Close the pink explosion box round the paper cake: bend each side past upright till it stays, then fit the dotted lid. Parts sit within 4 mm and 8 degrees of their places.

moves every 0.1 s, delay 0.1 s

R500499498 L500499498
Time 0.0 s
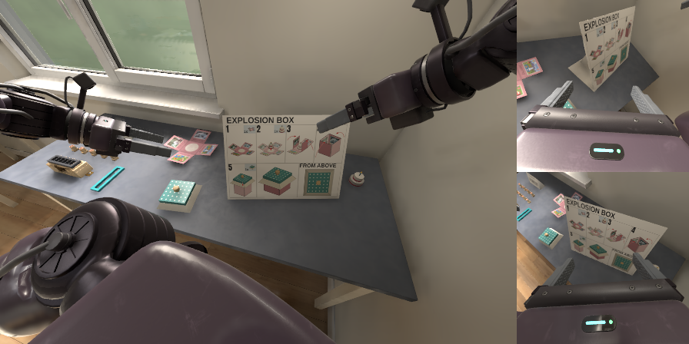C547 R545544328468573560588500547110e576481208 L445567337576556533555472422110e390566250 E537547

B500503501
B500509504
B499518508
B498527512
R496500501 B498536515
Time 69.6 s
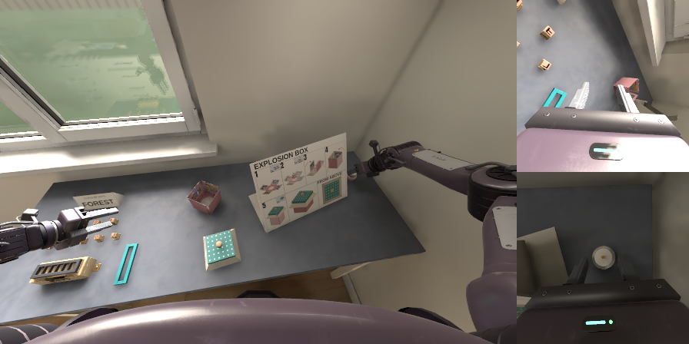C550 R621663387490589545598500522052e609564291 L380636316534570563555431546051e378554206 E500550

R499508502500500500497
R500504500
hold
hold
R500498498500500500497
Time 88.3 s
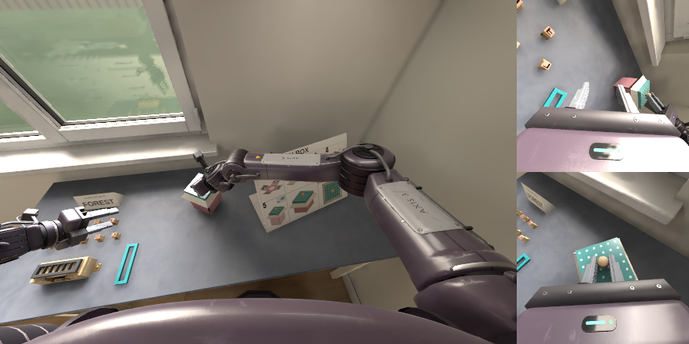C550 R446635352444570544562500578020e559567310 L381636316535569563555431546051e379554206 E500550

R500514499
R501512498
R501510498
R500509498
R500509498
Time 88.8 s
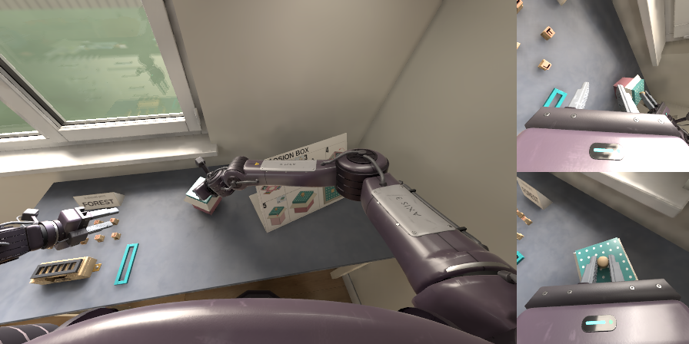C550 R446642352444570544562500578020e557571309 L381636316535569563555431546051e379554206 E500550

R500509498
R501509499
R501508499
R501505498
hold
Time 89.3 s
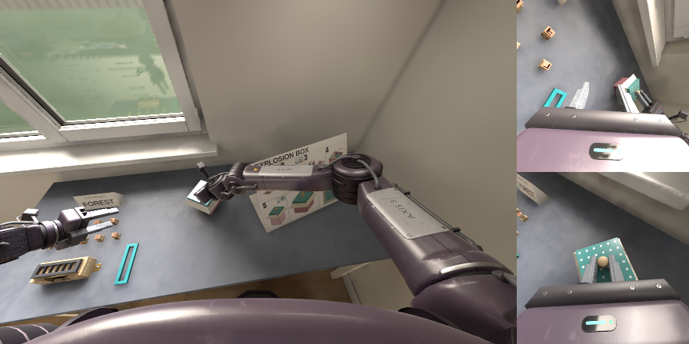C550 R446648352444571544562500578020e556573308 L381636316535569563555431546051e379554206 E500550

R501499499
hold
hold
hold
R501500499500500500524
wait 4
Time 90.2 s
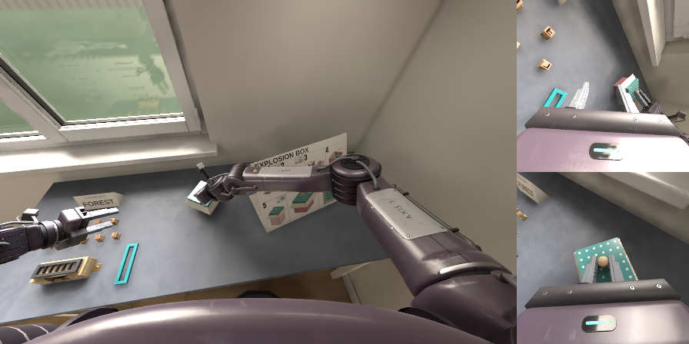C550 R446648352444571544562500578025e556573308 L381636316535569563555431546051e379554206 E500550

hold
R502497498500500500507
R507488495
R512478491501500501509
R514472489
